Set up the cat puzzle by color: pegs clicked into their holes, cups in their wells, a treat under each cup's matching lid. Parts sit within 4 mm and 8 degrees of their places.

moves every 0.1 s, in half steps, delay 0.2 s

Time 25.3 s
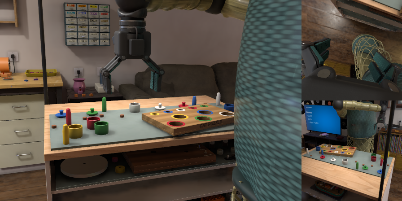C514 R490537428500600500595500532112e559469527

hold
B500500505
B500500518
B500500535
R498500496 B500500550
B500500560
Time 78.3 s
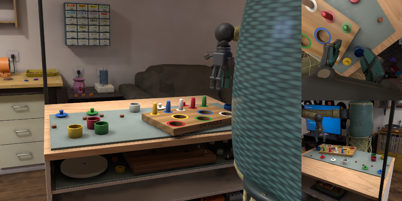C514 R583559573499600499569501573066e703499556

R524552505499510498500
R507534502500506500500
R500516497
R499504498502502499500
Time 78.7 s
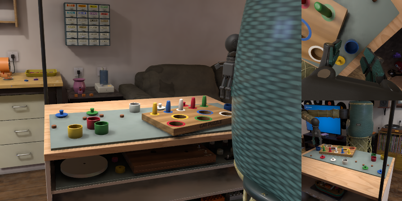C514 R594571575500600499575501566066e711502549

hold
R499500498500500500500
R499502498
R497512500
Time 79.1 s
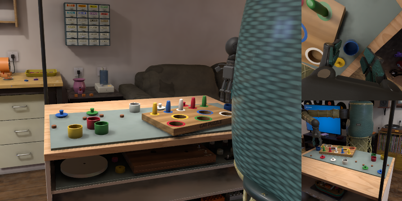C514 R595573575500600500576500565066e711502549

R496524498
R498532497e500512503
R499534498
R500524500
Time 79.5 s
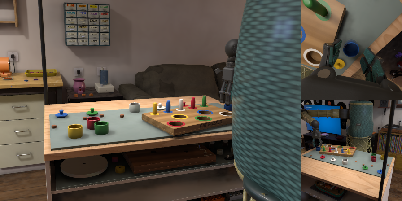C514 R594576575500600499576501565066e711502550

R500510500
hold
R499500498
R499500498500500500471
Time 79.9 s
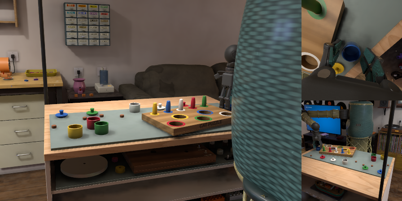C514 R594581575500600499576501565066e710504550

hold
hold
hold
hold
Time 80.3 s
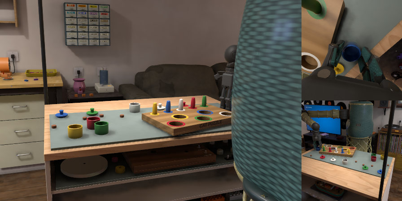C514 R594582575500600499576501565047e710504550

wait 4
R499498498
hold
hold
R498478497
R492456493
R475438481
R456432466
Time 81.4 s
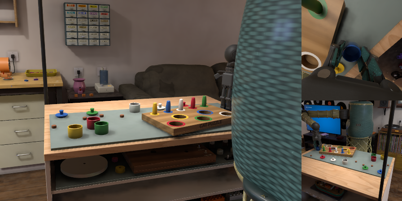C514 R594580575500600499576501565047e711504550

R437452450e454490535
R425476439e440496543
R421494437
R420500435
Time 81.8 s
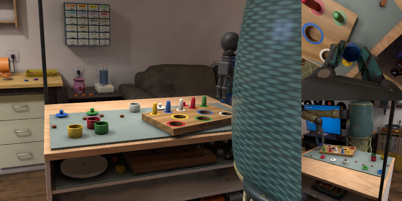C514 R585567568500600500576500565047e705501554

R422506438
R432510444
R451514459e447506526
R470516478
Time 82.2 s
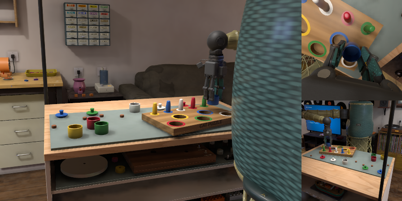C514 R568567554500600500576500565047e688499565

R488510491
R498502497
hold
hold
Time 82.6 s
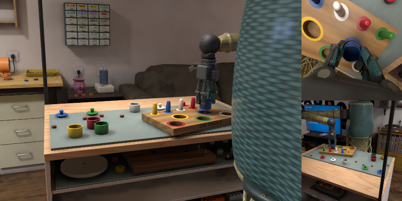C514 R561570548500600499576500565047e679500569

R498510501
R498520501
R500522500
R502520499
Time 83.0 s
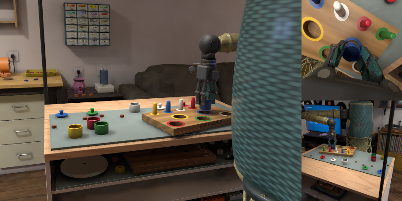C514 R561571548500600499576501565047e679501569

R500518497
R499520498
R498520501
R500516500
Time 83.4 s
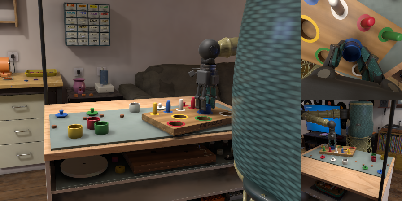C514 R561576548500600499576501565047e679502569

hold
R499502498
hold
R499502498
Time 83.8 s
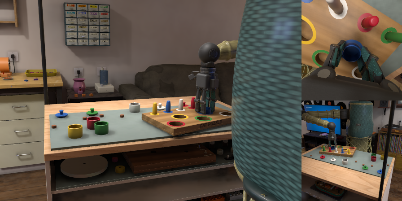C514 R561579548500600499576501565047e678503569

R499502498500500500519
hold
hold
hold
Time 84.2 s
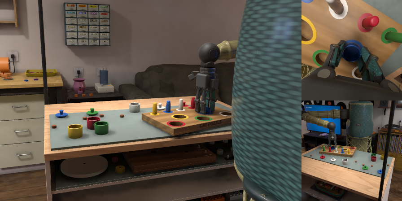C514 R561579548500600499576501565052e678503569

R499494498
R499474498
R496450501e504488499
R473430508e483480508
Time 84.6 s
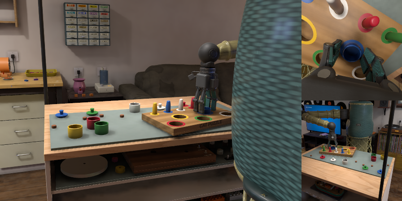C514 R561578548500600499576501565066e678503569

R448424515e451474518
R421446522
R401476528
R393494532
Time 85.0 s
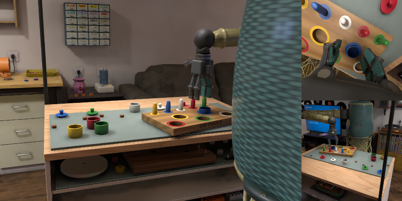C514 R553563551500600499576501565066e674499571

R393498532e399498522
R393498532e399500517
R390500531e399498512
R390500531e398498508
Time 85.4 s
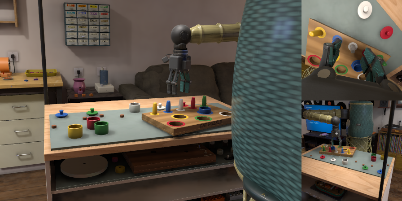C514 R530562557500600499576501565066e651496577

R392502530e400502504
R395508530e399508500
R396516532e401512496
R404532529
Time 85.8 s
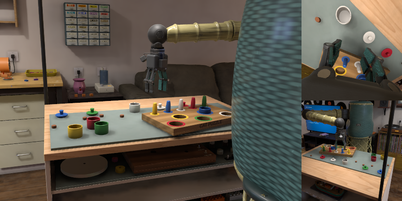C514 R506562564501600498576501565066e628496579

R415544525
R447544516
R476538508
R495522504
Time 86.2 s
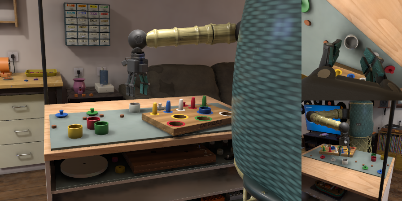C514 R486569570501600498576501565066e607499577

hold
hold
R498514501
R498528501
